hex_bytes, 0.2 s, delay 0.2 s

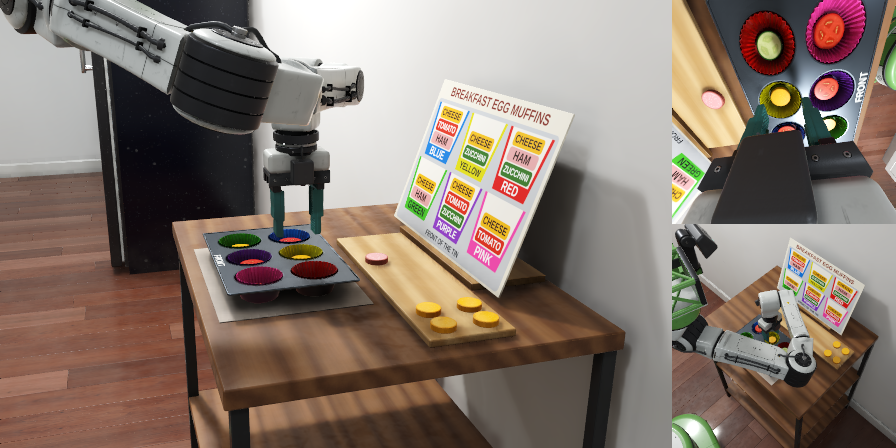R -60 361 1114, 0 100 0, -96 0 -29, 49. Base. Camera 442, 0 31 95, 100 0 0

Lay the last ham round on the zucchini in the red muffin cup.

8335E582B80080080079D800800800
